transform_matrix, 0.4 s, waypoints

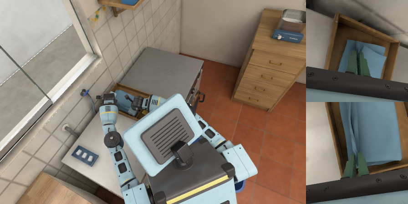R 684 128 899, 42 23 -88, 65 -75 11, 7. L 830 247 898, 55 1 -84, 62 -67 40, 5. Base. Camera -86 140 2023, 56 -13 -82, -35 -93 -10
right matrix: 0.632 0.652 0.419 0.684 0.619 -0.750 0.232 0.128 0.465 0.113 -0.878 0.899; gripper: 0.007
left matrix: 0.561 0.620 0.549 0.830 0.738 -0.675 0.007 0.247 0.375 0.401 -0.836 0.898; gripper: 0.005
base: 0.000 0.000 0.000

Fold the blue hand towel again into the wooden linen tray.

right matrix: 0.642 0.651 0.405 0.676 0.612 -0.754 0.240 0.134 0.462 0.094 -0.882 0.893; gripper: 0.006
left matrix: 0.578 0.625 0.525 0.824 0.721 -0.692 0.029 0.252 0.382 0.362 -0.850 0.892; gripper: 0.000
